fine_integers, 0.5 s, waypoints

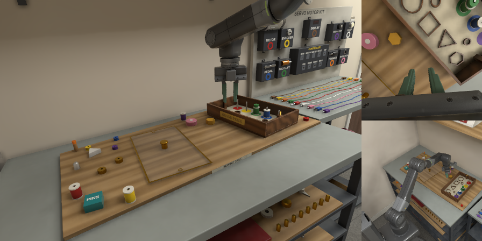R 733 116 141, 0 0 -100, -50 -86 0, 27. Base. Camera 101 579 381, 86 -35 -38, -40 -91 -9
73348,11582,14133,-30327,8181,24,2674,0,0,0

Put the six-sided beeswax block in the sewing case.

73344,11606,14131,-30330,8181,27,2674,141,14803,-1501
